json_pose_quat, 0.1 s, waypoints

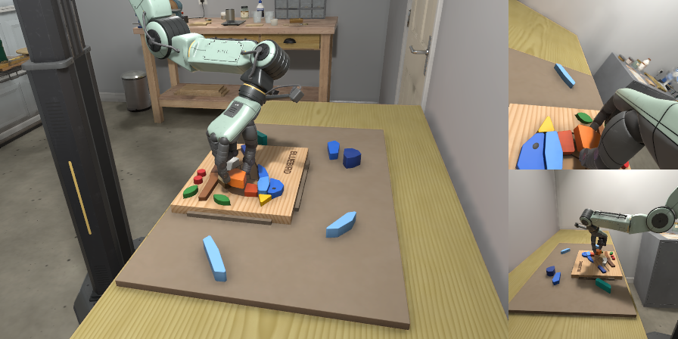R 389 -470 82, -3 -2 -100, -81 -59 3, 22, tips 20 27 149, 20 82 150, 8 53 76, -13 51 68. Base. Camera 390 -1269 509, 5 88 -47, 100 -7 -4
{"arm": {"position": [0.389, -0.470, 0.082], "rotation": [0.013, 0.890, -0.455, -0.007], "gripper": 0.022, "thumb": [0.020, 0.027, 0.149], "index": [0.020, 0.082, 0.150], "middle": [0.008, 0.053, 0.076], "ring": [-0.013, 0.051, 0.068]}, "base": [0.000, 0.000, 0.000]}

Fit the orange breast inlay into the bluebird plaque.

{"arm": {"position": [0.389, -0.470, 0.081], "rotation": [0.013, 0.893, -0.450, -0.007], "gripper": 0.006, "thumb": [0.020, 0.038, 0.147], "index": [0.021, 0.072, 0.148], "middle": [0.008, 0.053, 0.077]}}
